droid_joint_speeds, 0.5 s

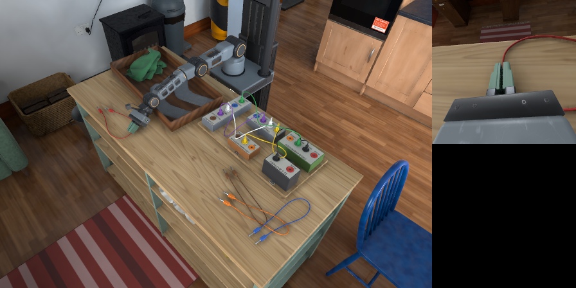R joints -2 83 22 14 17 164, 867 48 22, 85 11 -52, 13 -99 1, 3. Torso joints 443. Base. Camera 1317 1169 1171, -46 -48 -74, -73 68 1

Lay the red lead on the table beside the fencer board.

[0.00, 0.02, -0.01, 0.01, -0.01, -0.01, 1.00, 0.038, 0.000, 0.000, 0.000]
